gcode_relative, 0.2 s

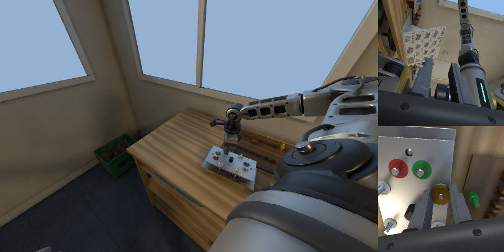R 305 -482 864, 0 0 -100, 58 -81 0, 25. L 302 102 1001, -32 -95 0, -1 0 100, 25. Base. Camera 105 -58 1321, 60 -54 -59, -67 -75 0

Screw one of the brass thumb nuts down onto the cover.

T1 G91 G1 X0.0 Y0.0 Z0.0 A0.2 B0.2 C-0.3 S0.0
